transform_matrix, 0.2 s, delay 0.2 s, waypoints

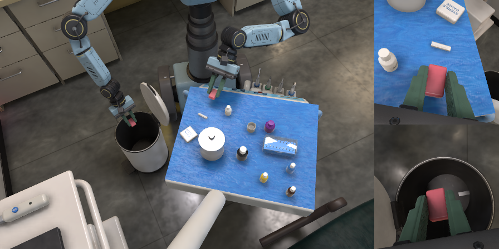R 340 -409 493, 36 22 -91, 48 -88 -2, 24. L 459 -25 806, 56 -45 -70, -61 -79 1, 24. Camera 1084 -141 1743, -48 0 -88, 14 99 -8
right matrix: 0.802 0.480 0.355 0.340 0.429 -0.877 0.216 -0.409 0.415 -0.021 -0.910 0.493; gripper: 0.024
left matrix: 0.552 -0.615 0.564 0.459 -0.424 -0.789 -0.445 -0.025 0.718 0.007 -0.696 0.806; gripper: 0.024

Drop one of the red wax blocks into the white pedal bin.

right matrix: 0.805 0.479 0.351 0.320 0.431 -0.878 0.210 -0.427 0.408 -0.018 -0.913 0.409; gripper: 0.018
left matrix: 0.549 -0.619 0.562 0.459 -0.425 -0.786 -0.449 -0.026 0.719 0.007 -0.694 0.773; gripper: 0.018
